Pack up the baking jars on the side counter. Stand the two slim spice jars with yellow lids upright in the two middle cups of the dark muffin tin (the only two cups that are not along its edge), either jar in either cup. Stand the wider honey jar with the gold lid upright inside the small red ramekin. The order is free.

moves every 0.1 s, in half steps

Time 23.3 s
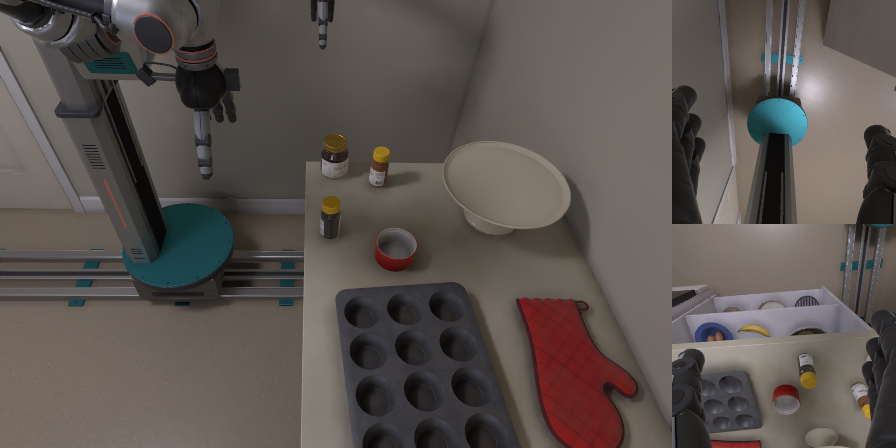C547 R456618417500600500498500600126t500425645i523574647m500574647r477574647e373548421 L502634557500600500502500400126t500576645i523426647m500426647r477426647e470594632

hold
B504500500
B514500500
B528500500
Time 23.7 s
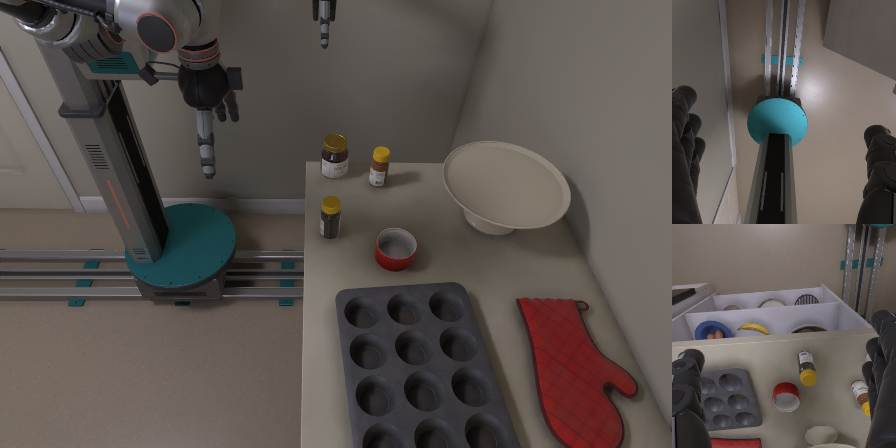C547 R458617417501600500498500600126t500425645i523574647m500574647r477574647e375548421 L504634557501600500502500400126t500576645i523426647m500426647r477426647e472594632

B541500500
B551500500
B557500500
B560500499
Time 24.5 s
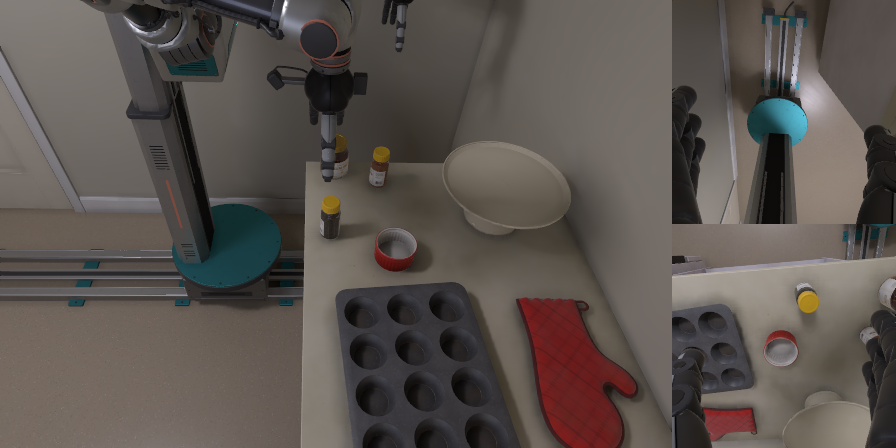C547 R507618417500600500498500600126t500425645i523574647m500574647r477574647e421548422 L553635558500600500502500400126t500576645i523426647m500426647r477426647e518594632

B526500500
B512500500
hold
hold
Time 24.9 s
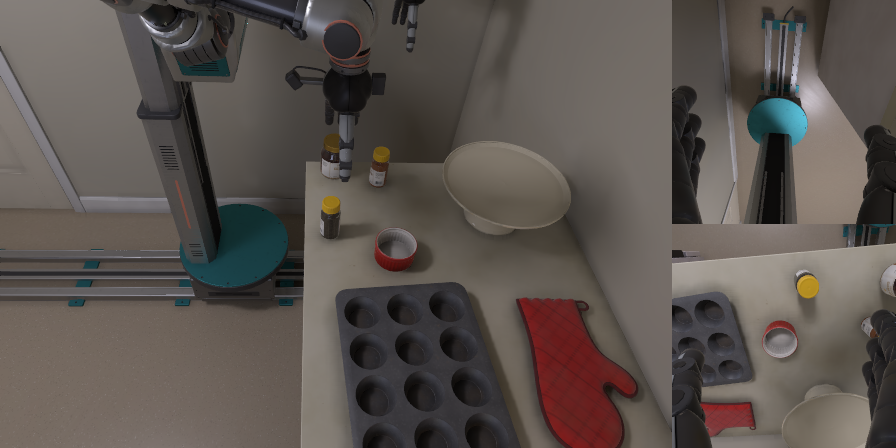C547 R511618418500600500498500600126t500425645i523574647m500574647r477574647e428548422 L557635558500600500502500400126t500576645i523426647m500426647r477426647e526594632

hold
hold
hold
hold
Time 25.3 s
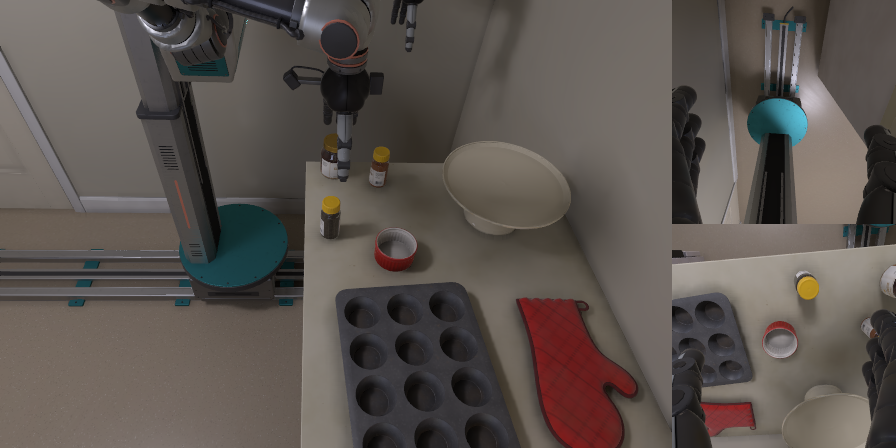C547 R511618418500600500498500600126t500425645i523574647m500574647r477574647e428548422 L557635558500600500502500400126t500576645i523426647m500426647r477426647e525594632

hold
hold
hold
R501510513500498500500t500501500i500499500m500499500r500499500
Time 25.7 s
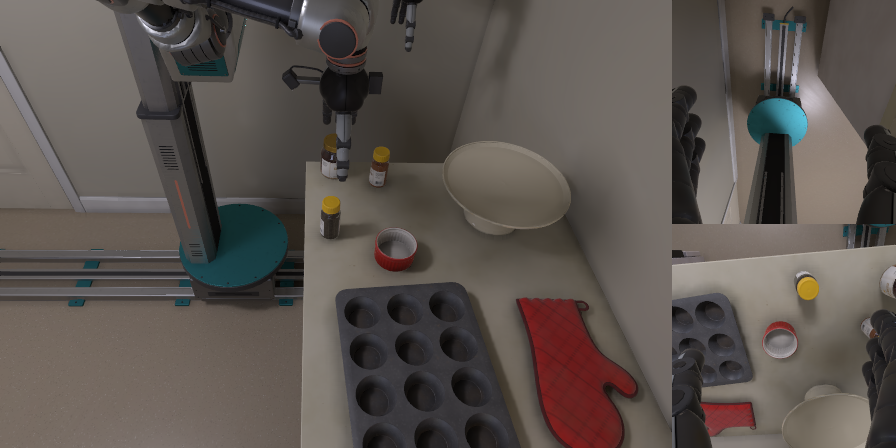C547 R511618418500600500498500600126t500425645i523574647m500574647r477574647e428548422 L557634558500600500502500400126t500576645i523426647m500426647r477426647e525594632

R500520530500496500500t500506500i500494500m500494500r500494500
R501530551500492500500t500512500i500488500m500488500r500488500
R500542568500486500500t500511500i500489500m500489500r500489500
R500552579500482500500t500509499i500490499m500490499r500490499
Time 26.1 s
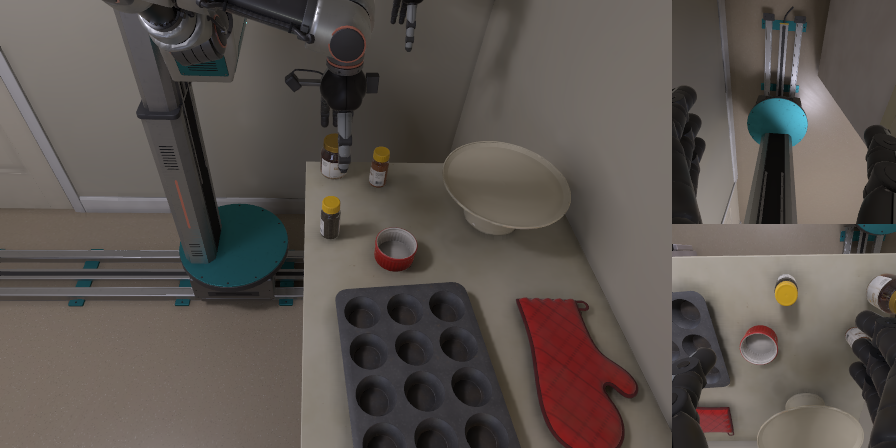C547 R511626430500600500490500599108t500436646i523561647m500561647r477561647e430548422 L557634558500600500502500400126t500576645i523426647m500426647r477426647e525594632

R500556588500478500500t500507499i500490499m500490499r500490499
R499558591503474500500t500506500i500489500m500489500r500489500
R499558591503474500500t500506500i500495500m500495500r500495500
R499558591501474499500t500507500i500494500m500494500r500494500
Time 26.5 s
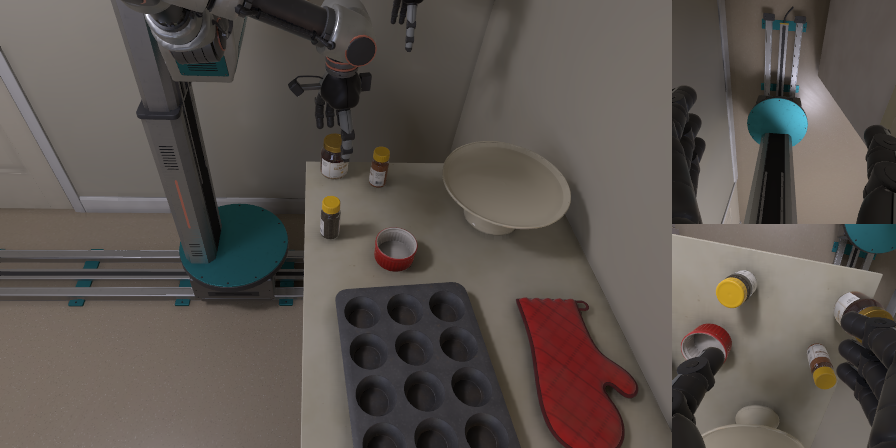C547 R510637448500600500474500596092t500442645i523552647m500552647r477552647e438548422 L557634558500600500502500400126t500576645i523426647m500426647r477426647e525594632

R501558592501474499500t500508500
R501558592501474501500t500501500i500497500m500497500r500497500e578508504
R499556591501476501500t500510500i500492500m500492500r500492500e585516503
R501554584501480499500t500502499i500499500m500499500r500499500e583520505
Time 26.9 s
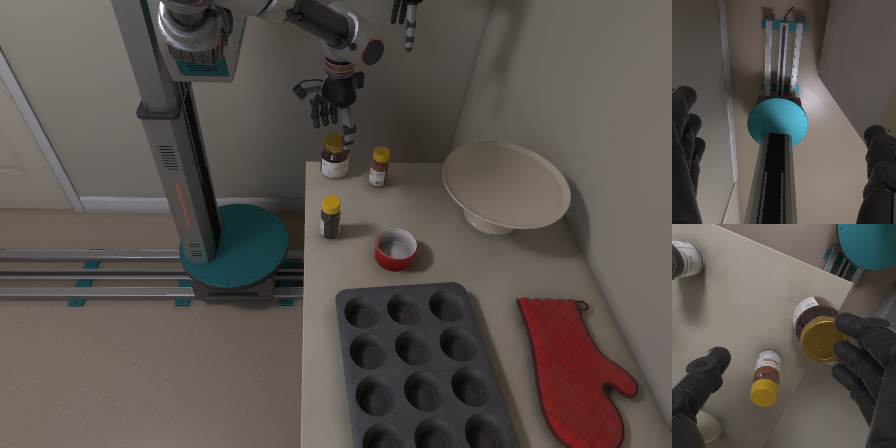C547 R510651470499600499454501589079t500449645i523545646m500545646r477545646e455549424 L557634558500600500502500400126t500576645i523426647m500426647r477426647e525594632

R500548574501486499500t500505500i500498500m500498500r500498500e579520509
R499534555503490500500t500500499i500503500m500503500r500503500e561520507
R501522537e541520500
R501512518e520514495
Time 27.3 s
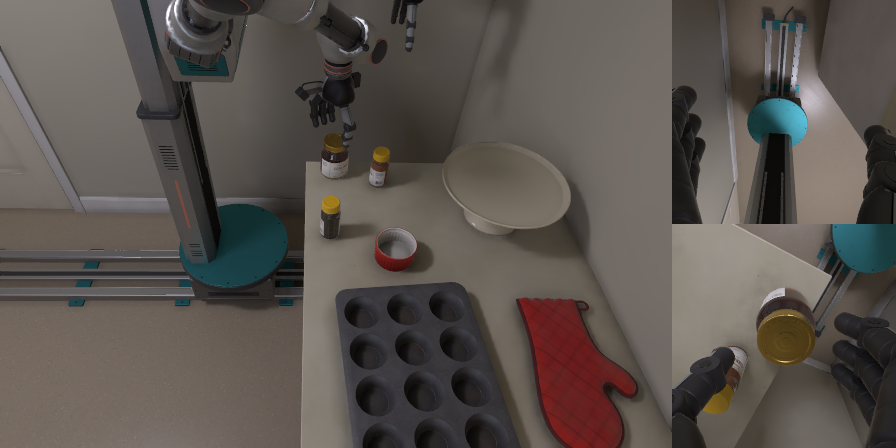C547 R510658481499600500449500586079t500450645i523547647m500547647r477547647e469552426 L557634558500600500502500400126t500576645i523426647m500426647r477426647e525594632

hold
hold
hold
R504518502t500504500i500497500m500497500r500497500
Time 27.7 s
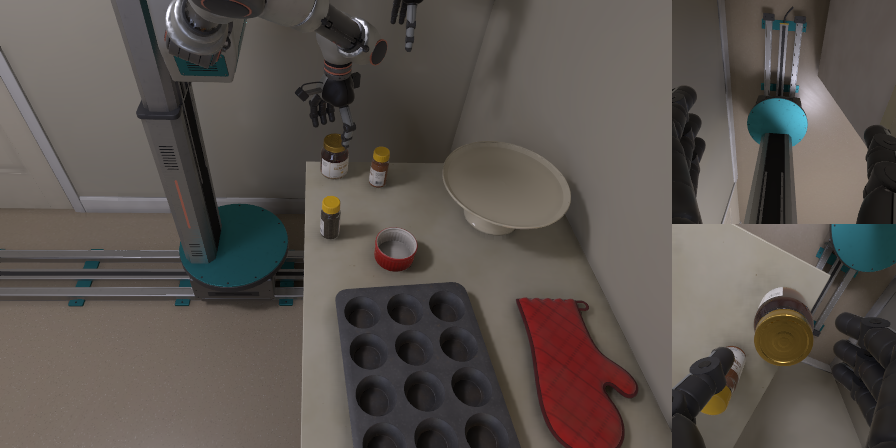C547 R510659481500600500449500586079t500450644i523547646m500547646r477547646e470553426 L557634558500600500502500400126t500576645i523426647m500426647r477426647e525594632

R506536503i500498500m500498500r500498500
R504540502t500511500i500495500m500495500r500495500e530522497
R503536500500498497500t500501500i500499500m500499500r500499500e522534485
R501522499t500508500i500494500m500494500r500494500e512524489
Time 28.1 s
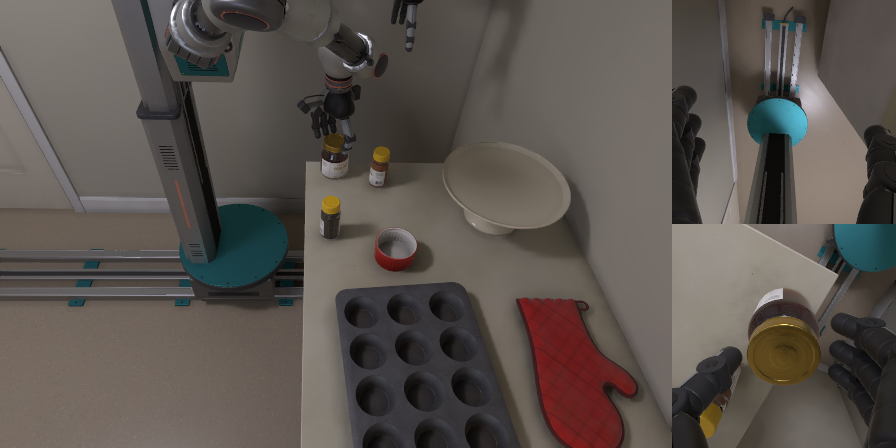C547 R511667481500600500448500586070t500456644i523544646m500544646r477544646e476558425 L557635558500600500502500400126t500576645i523426647m500426647r477426647e525594633

Rt500498500i500499500m500499500r500499500
Ri500501500m500501500r500501500
Ri500502500m500502500r500502500
Rt500503500i500497500m500497500r500497500
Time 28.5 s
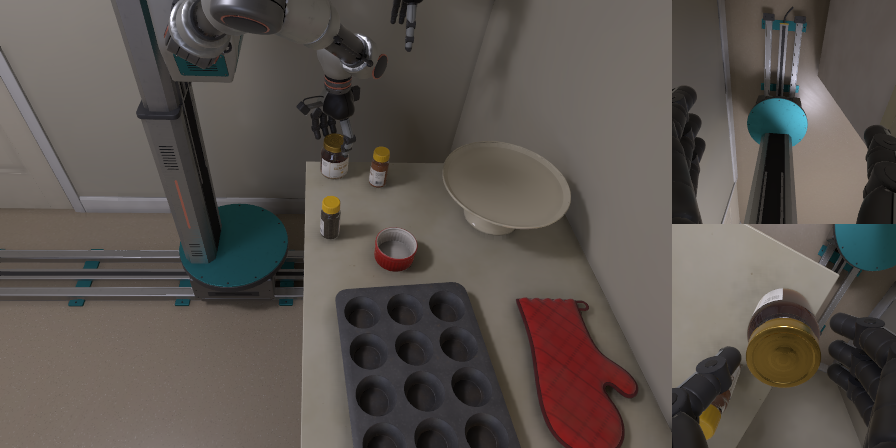C547 R511667482501600500448500586070t500456645i523543647m500543647r477543647e476559425 L557634558500600500502500400126t500576645i523426647m500426647r477426647e525594632

Rt500510500i500490500m500490500r500490500
Rt500512500i500488500m500488500r500488500
Rt500512500i500488500m500488500r500488500
Rt500504500i500497500m500499500r500497500
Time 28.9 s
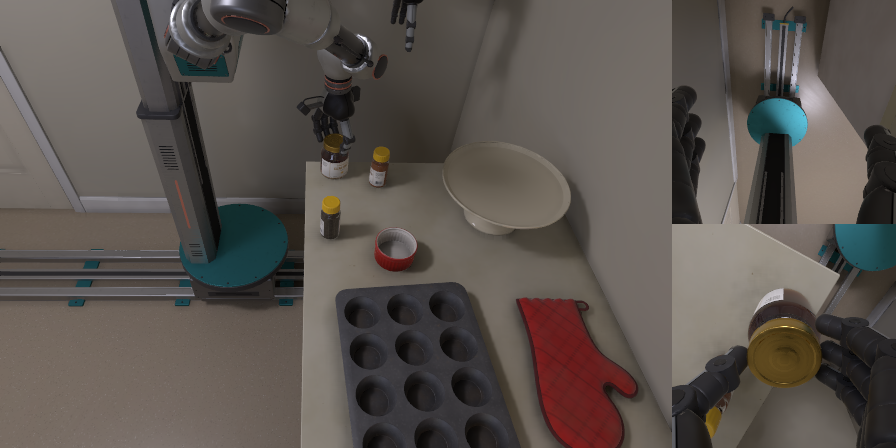C547 R511667481501600500448500586054t500464645i523531647m500536647r477531647e476559425 L557634558500600500502500400126t500576645i523426647m500426647r477426647e525594632

Rt500509498i500498499m500495499r500498499
Rt500519495i500495498m500489498r500495498
Rt500526492i500490498m500484497r500490498
R500498500i500491498m500483497
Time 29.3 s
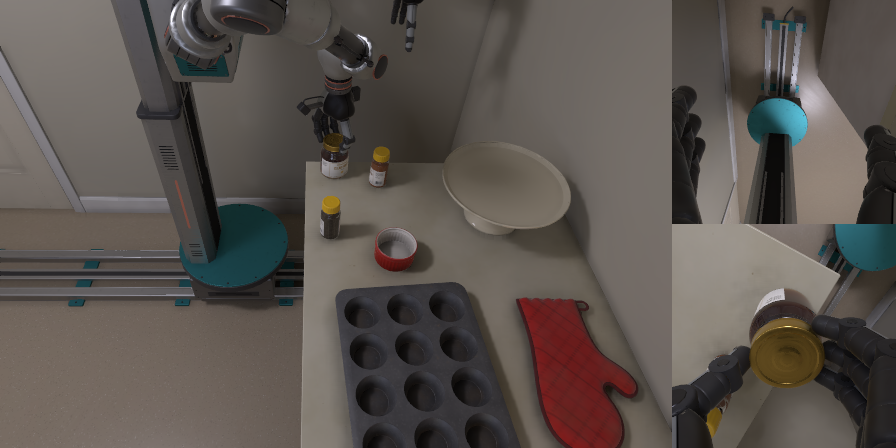C547 R511667481501600500448500586052t500467644i523530646m500537647r477530646e476559425 L557634558500600500502500400126t500576645i523426647m500426647r477426647e525594633

R500486500t500526492i500488498m500479496r500488498
R502472496
R514464474
R526460446
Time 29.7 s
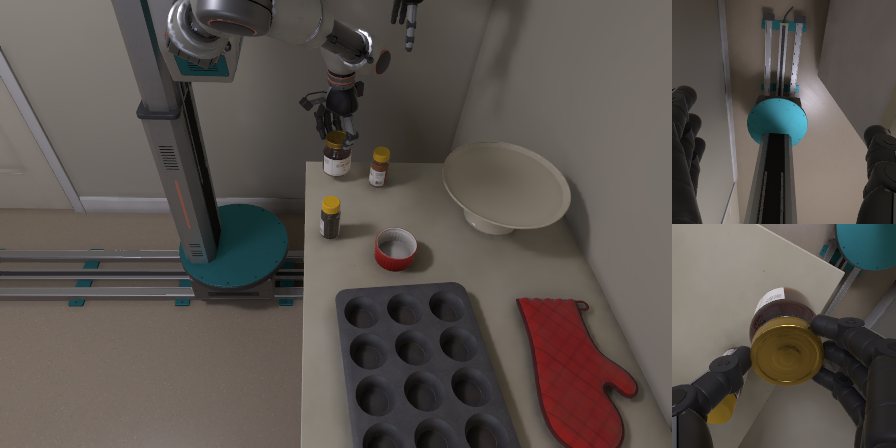C547 R513662477501600500448500585052t500467644i523529646m500537647r477529646e472559422 L557634558500600500502500400126t500576645i523426647m500426647r477426647e525594633

R538466421
R547472404
R552476397499502501500
R553476399
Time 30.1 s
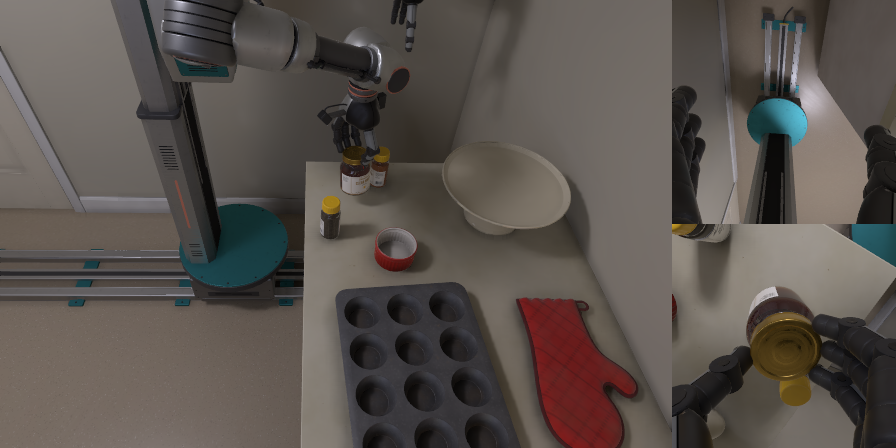C547 R524656456500600501449499586052t500467644i523530646m500537647r477527646e461566413 L557634558500600500502500400126t500576645i523426647m500426647r477426647e525594633

R553476399
R552476397
R552478397e502522490
R552480397499500501500
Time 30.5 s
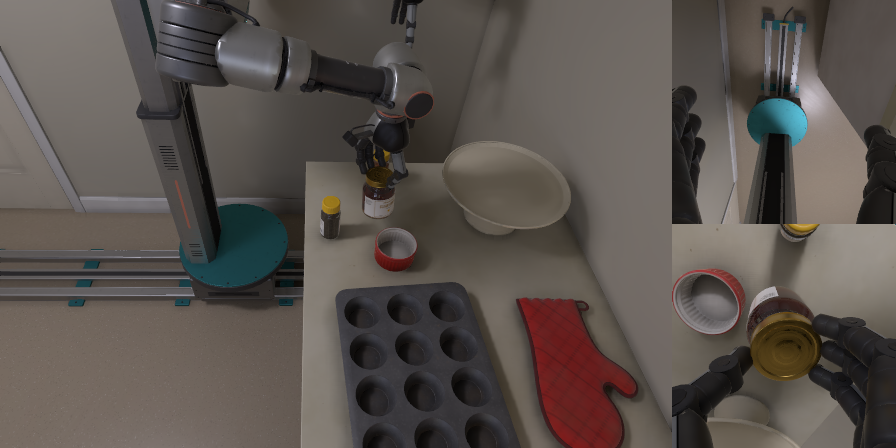C547 R535652434499600501449499586052t500467644i523530646m500537647r477527646e458571410 L557634558500600500502500400126t500576645i523426647m500426647r477426647e525594633

R549480406
R543484420i500486496m500478495r500492498
R530494445
R518502467
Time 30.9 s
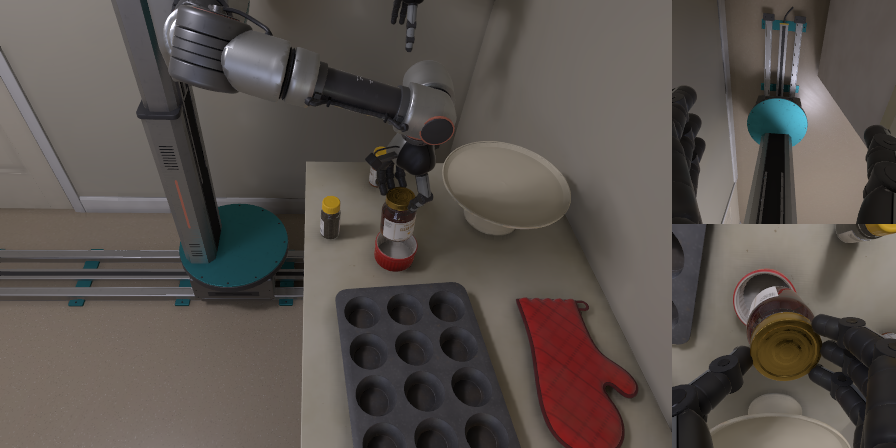C547 R543651418499600501449498586052t500467644i523530646m500537647r477527646e463573410 L557635558500600500502500400126t500576645i523426647m500426647r477426647e525594633

R508502485
hold
hold
R500496503499500499500
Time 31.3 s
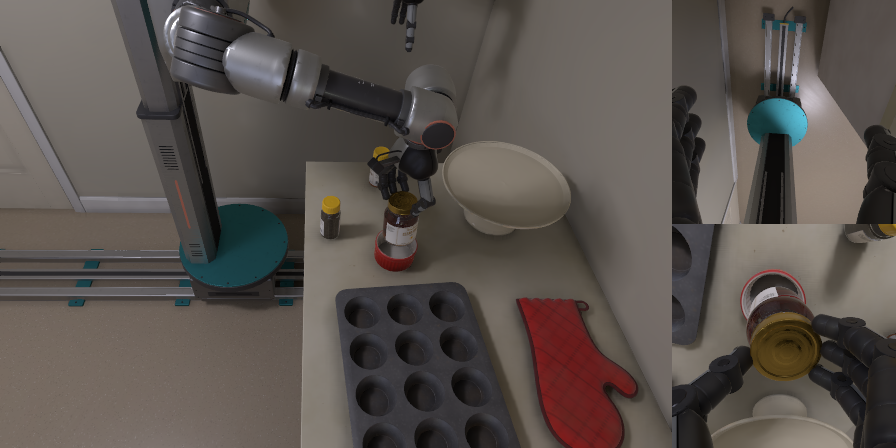C547 R544651417499600501449499586052t500467644i523530646m500537647r477527646e463574410 L557634558500600500502500400126t500576645i523426647m500426647r477426647e525594632

hold
R501498499500500500500
R502500485507500505500
R502508473515500508500
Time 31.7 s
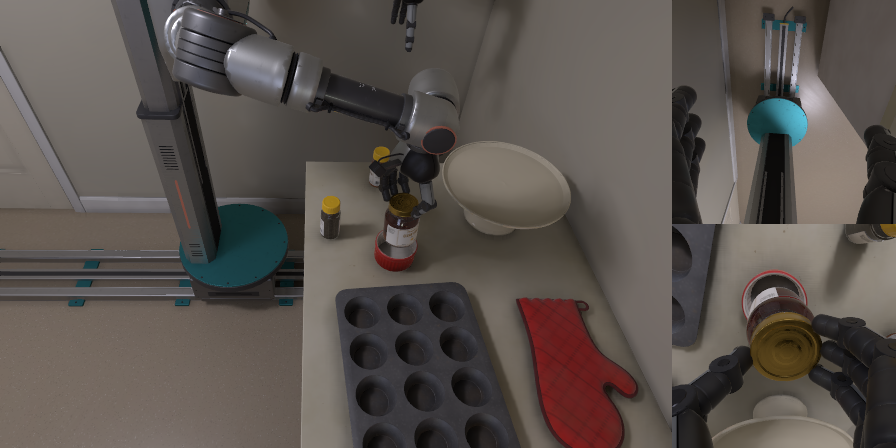C547 R544652415497600504449495586052t500467644i523530646m500537647r477527646e464575410 L557634558500600500502500400126t500576645i523426647m500426647r477426647e525594632

R502526476514500506500
R502540487507500505500
R500540497503500503500
R500534503
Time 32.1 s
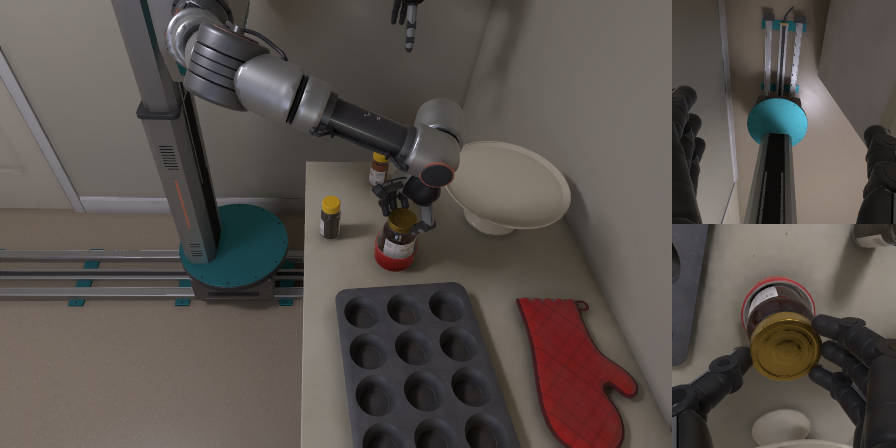C547 R544660413494599510449488585052t500467644i523530646m500537647r477527646e467579409 L557635558500600500502500400126t500576645i523426647m500426647r477426647e525594632

R500526503
R499518501
R499508499
R500500500
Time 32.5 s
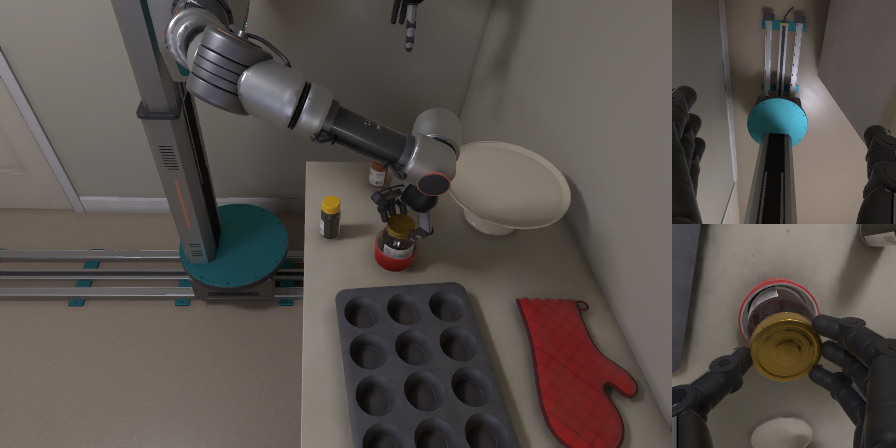C547 R544664413494599510449488585052t500467644i523530646m500537647r477527646e468581409 L557634558500600500502500400126t500576645i523426647m500426647r477426647e525594632

hold
hold
R500502500500498500500t500520495i500490498m500483497r500494499
Rt500507499i500496500m500494500r500498500
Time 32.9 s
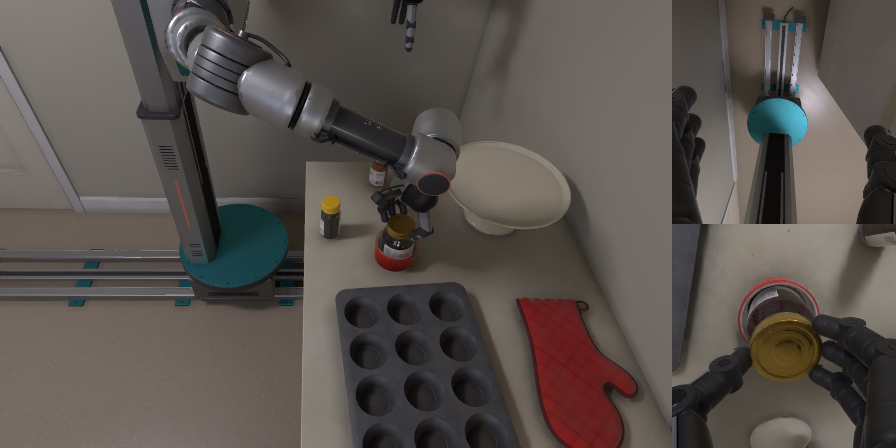C547 R544664413494599510449488585052t500467644i523530646m500537647r477527646e469581409 L557634558500600500502500400126t500576645i523426647m500426647r477426647e525594632

R500500500500498500500t500499500i500501500m500501500r500501500
R500502500500496500500t500499500i500501500m500501500r500501500
Rt500499500i500502500m500502500r500502500
R500502500500498500500t500498500i500502500m500502500r500503500
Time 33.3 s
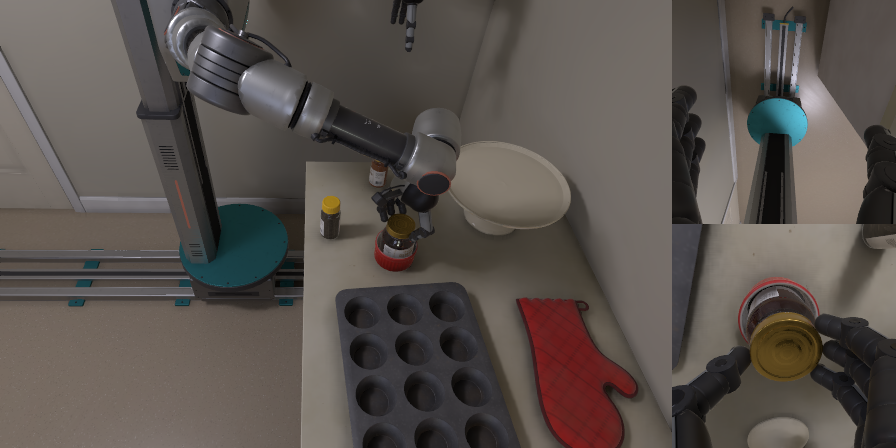C547 R544664413494599510447489584057t500465644i523533647m500539647r477529646e469581409 L557635558500600500502500400126t500576645i523426647m500426647r477426647e525594633

R500500500500498500500t500494500i500507500m500505500r500508500
R500498500500496500500t500487500i500513500m500510500r500516500
R500486500t500489501m500508500
R497474500m500504499
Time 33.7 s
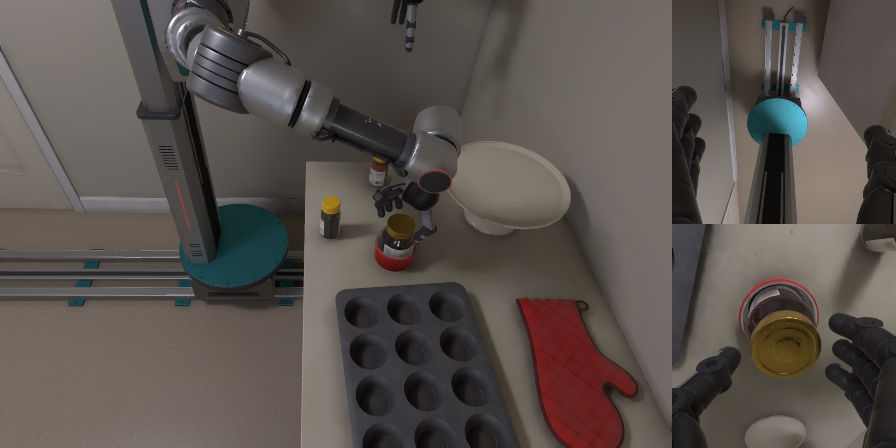C547 R544663413494599510445489583073t500456645i523543647m500547647r477542646e468581409 L557635558500600500502500400126t500576645i523426647m500426647r477426647e525594633

R484460506495500507500t500497500i500503500m500499499
R471454516490500512500
R448462529479502522500e495456515
R425480540470502533500e506446527
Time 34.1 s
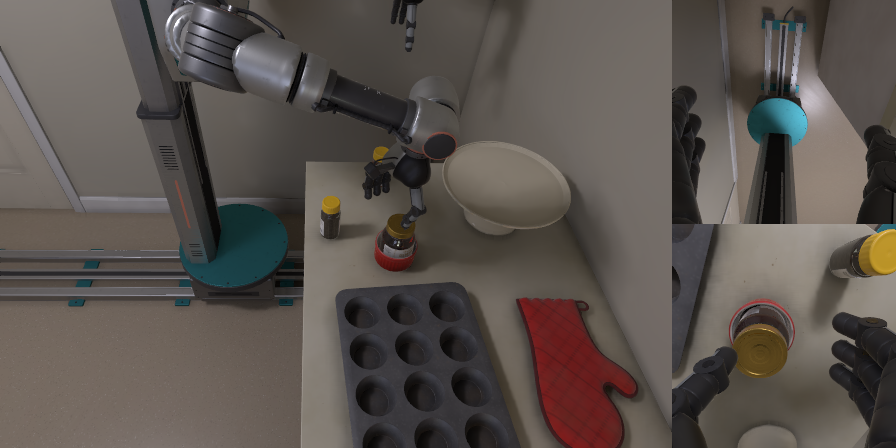C547 R535654417482598498447492584075t500453645i523545647m500546646r477545646e466574411 L557634558500600500502500400126t500576645i523426647m500426647r477426647e525594633

R416494542465500538500e523442539
R418502541466500540500e535450544
R422504540470500536500e535460541
R426506535476500530500
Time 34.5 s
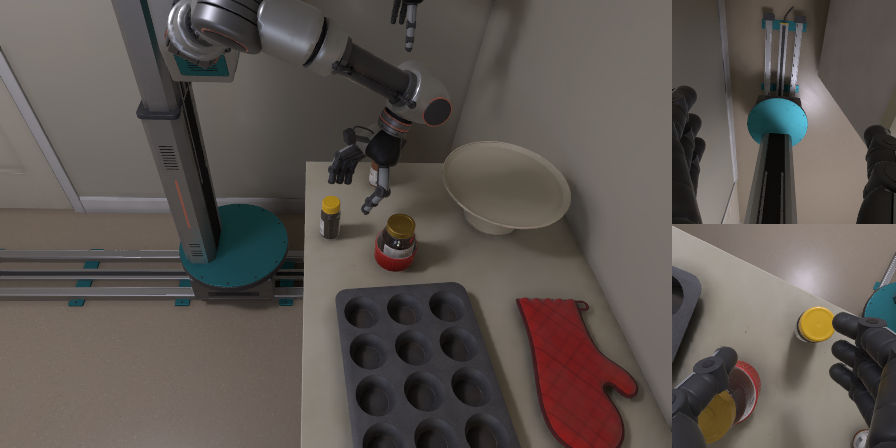C547 R517654425458587475448499585075t500453645i523545647m500546646r477545646e472563420 L557635558500600500502500400126t500576645i523426647m500426647r477426647e525594632

R441506527484502521500
R460504518491502511500
R481502509
R494502503
